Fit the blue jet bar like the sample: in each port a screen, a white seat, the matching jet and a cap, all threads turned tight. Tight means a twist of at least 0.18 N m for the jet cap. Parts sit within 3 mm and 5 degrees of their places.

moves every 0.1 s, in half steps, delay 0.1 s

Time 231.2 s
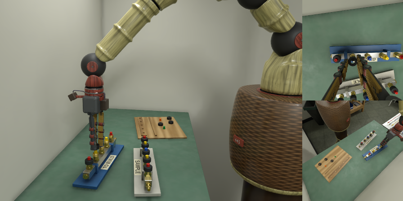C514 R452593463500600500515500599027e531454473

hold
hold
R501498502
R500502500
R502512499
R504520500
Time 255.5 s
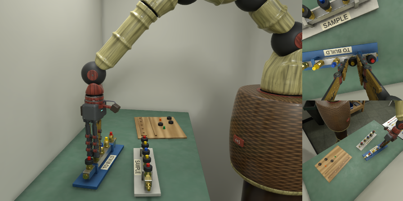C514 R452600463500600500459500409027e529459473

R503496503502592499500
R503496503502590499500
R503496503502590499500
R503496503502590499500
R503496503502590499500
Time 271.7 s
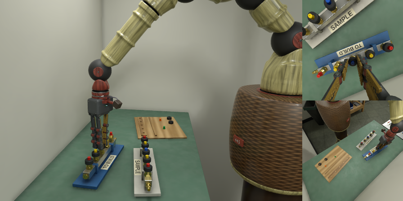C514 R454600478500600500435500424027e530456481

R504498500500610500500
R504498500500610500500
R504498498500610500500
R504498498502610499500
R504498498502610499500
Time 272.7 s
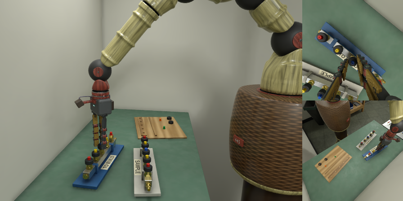C514 R454600478500600500454500589027e530456481

R502498499500522500500
hold
hold
R502498499500500500510
R502498499500500500509
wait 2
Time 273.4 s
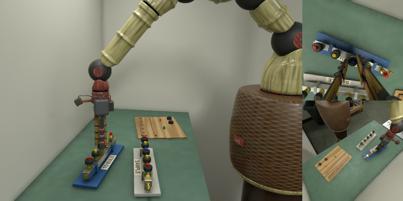C514 R454600478500600500472500596027e530457481

hold
hold
R503494501500474500500
R504494500500432500500
R503496501500402500500
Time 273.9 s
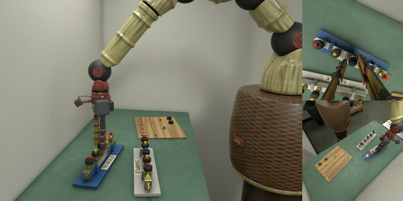C514 R454600478500600500458500591036e530457481

R502496499500392500500
R502496499500390500500
R502496499498390501500
R504496500498390501500
R504496500500390500500
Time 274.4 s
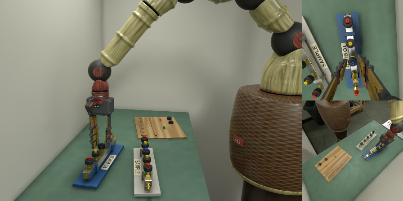C514 R454600478500600500401500513036e530457481

R503496501500392500500
R503498501500392500500
R503498501500390500500
R502496499500390500500
R502496499498392501500
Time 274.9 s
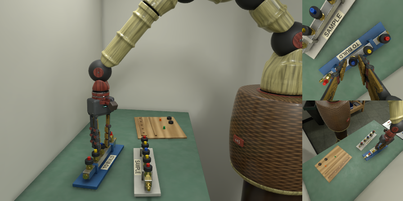C514 R454600478500600500438500422036e530457481

R502496499498392501500
R503496501500390500500
R501496502500390500500
R502496499500390500500
R502498499500392500500
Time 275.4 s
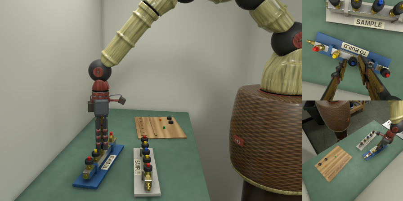C514 R454600478500600500535500406036e530457482

R502496499500392500500
R502496499500390500500
R502496499498390501500
R502496499498390501500
R503496501500392500500
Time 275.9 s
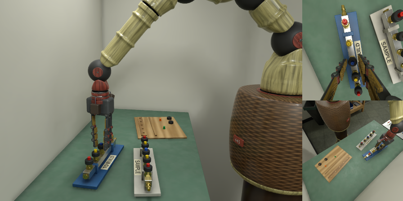C514 R454600478500600500598500481036e530457481

R502496499500392500500
R504496498500390500500
R504496498498390501500
R502496499498390501500
R502496499498392501500
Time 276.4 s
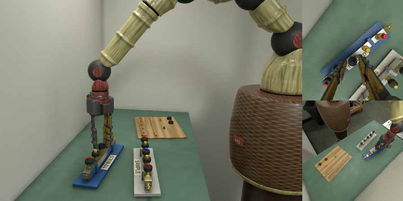C514 R454600478500600500567500574036e530457481

R502496499500416500500
R504496500501458502500
hold
hold
R502498499500502500487
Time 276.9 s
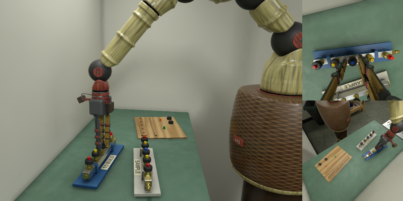C514 R454600478500600500524500597036e530456481

hold
hold
hold
hold
hold
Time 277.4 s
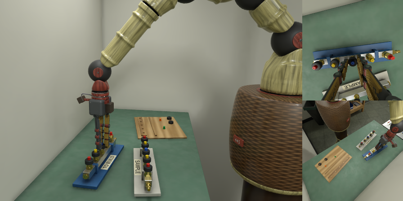C514 R454600478500600500524500597028e530457481

hold
R503494501500500500494
R503494501500524500500
R503496501500568500500
R503496501500598500500
R503496501500608500500
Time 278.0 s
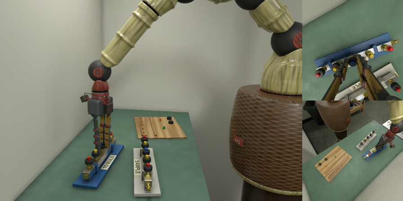C514 R454600478500600500555500584027e530457481

R503496501500610500500
R503496501502610499500
R503496501502610499500
R503496501500610500500
R503496501500610500500
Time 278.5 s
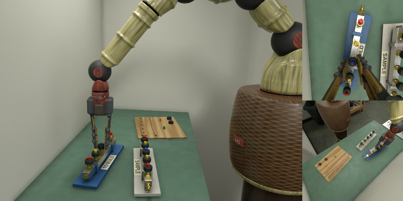C514 R454600478500600500600500496027e530457481

R503496501502608499500
R503496501500608500500
R503496501500610500500
R503496501500610500500
R504496500500610500500
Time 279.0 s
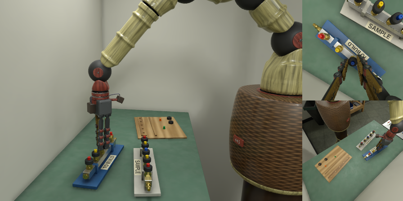C514 R454600478500600500549500413027e530457481

R504496500500610500500
R504496500500610500500
R504496500502610499500
R504496500502610499500
R504496500502610499500
